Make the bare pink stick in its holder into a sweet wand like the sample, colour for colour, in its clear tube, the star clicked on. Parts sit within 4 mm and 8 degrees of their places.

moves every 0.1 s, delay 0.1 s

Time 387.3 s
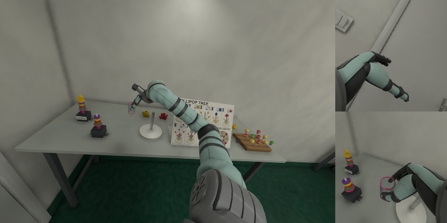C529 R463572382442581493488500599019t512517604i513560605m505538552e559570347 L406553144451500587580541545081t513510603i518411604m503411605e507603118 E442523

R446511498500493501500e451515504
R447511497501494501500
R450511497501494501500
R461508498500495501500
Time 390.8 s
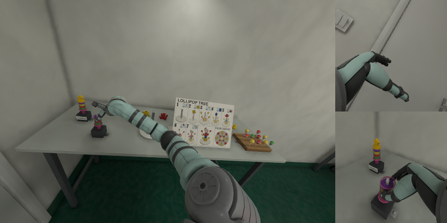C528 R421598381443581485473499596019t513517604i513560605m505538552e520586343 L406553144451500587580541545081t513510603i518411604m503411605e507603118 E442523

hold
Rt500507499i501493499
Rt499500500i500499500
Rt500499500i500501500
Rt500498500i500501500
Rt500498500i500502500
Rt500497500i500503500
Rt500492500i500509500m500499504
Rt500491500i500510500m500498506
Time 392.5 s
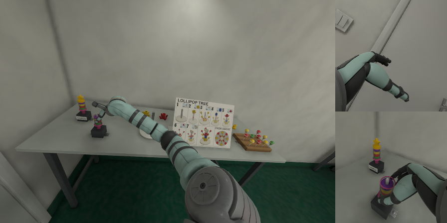C528 R421598381443581485473499596036t513506605i512573606m505536562e520586343 L406553144451500587580541545081t513510603i518411604m503411605e507603118 E442523

R519480504500499500500
R521472505500497499500
R519464505501492498500
R516456505503487496500
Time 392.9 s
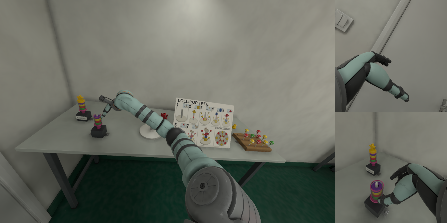C528 R428589383444581483470499595036t513506605i512573606m505537562e526582346 L406553144451500587580541545081t513510603i518411604m503411605e507603118 E442523

R516452506503485495500
R520451507503485495500
R525451508503485495500
R527452509502484495500
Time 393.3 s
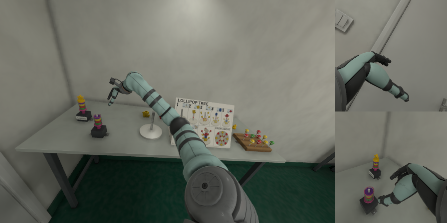C528 R437568386455586476449498586036t513506605i512573606m505537562e528570350 L406553144451500587580541545081t513510603i518411604m503411605e507603118 E442523

R527453509502484495500
R525455508503485495500
R521462506503487496500
R516471504502491497500
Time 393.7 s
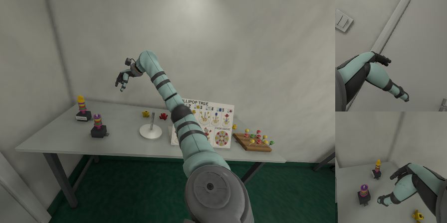C528 R448549390468590470430499572036t513506605i512573606m505537562e526556351 L406553144451500587580541545081t513510603i518411604m503411605e507603118 E442523

R510482502501495498500
R505492501501498499500
hold
R500499499500500500500
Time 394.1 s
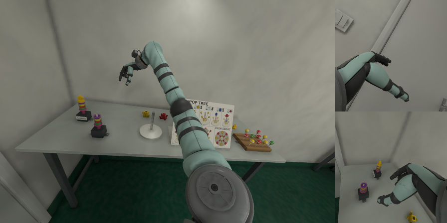C528 R452543391472591469425499567036t513506605i512573606m505537562e524549350 L406553144451500587580541545081t513510603i518411604m503411605e507603118 E442523

hold
B500498498
R501498499 B498491492
B496482484
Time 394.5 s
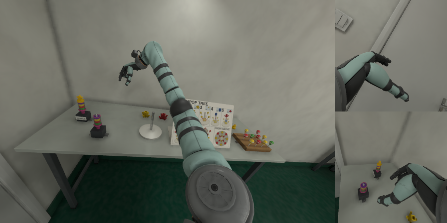C528 R452543391472591469425500566036t513506605i512573606m505537562e524549350 L406554144451500587580540545081t513510603i518411604m503411605e508603118 E442523

B494472475
B492463467
B489455460
B487449454
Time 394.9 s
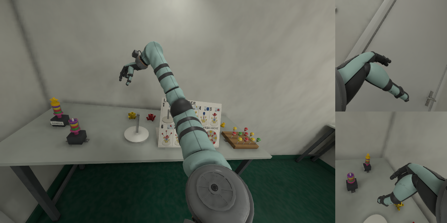C528 R452543391472591469425500567036t513506605i512573606m505537562e521549349 L406553145451500587580541545081t513510603i518411604m503411605e508603117 E442523

B486444449
B485440445
B484437442
B483435441
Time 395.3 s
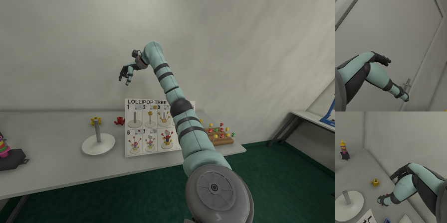C528 R452543391472591469425500567036t513506605i512573606m505537562e519549348 L406553144451500587580541545081t513510603i518411604m503411605e508603115 E442523

B483434441
B484436441
B485439444
B486443448
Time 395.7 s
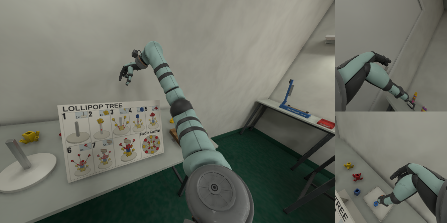C529 R452543391472591469425500567036t513506605i512573606m505537562e519549347 L406553144451500587580541544081t513510603i518411604m503411605e507603114 E442523

B487448453
B489454459
B491462466
B493471473
